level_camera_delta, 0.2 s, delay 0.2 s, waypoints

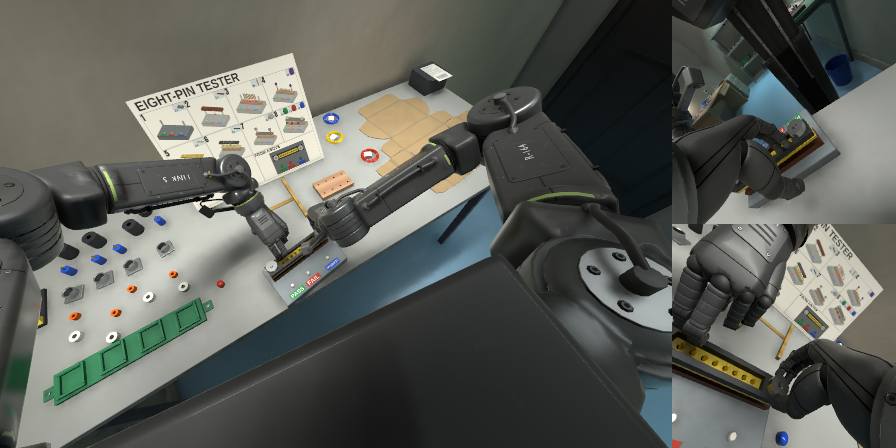R -41 543 303, 0 100 0, -47 0 88, 19, tips 11 23 104, 19 55 105, 5 55 105, -8 36 47, -18 35 42. L -155 544 258, 1 100 -1, -71 1 70, 42, tips 13 -12 105, 20 -66 106, 5 -67 106, -8 -34 55, -18 -33 50. Base. Camera 1430, 0 86 51, 100 0 0

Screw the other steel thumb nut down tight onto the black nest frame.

R499500501500533500485t509531486i498485495m500486494r500499501l501499501 L499507500501501501501t500501500i501500500m500499501r500500499l500500500 B500500500
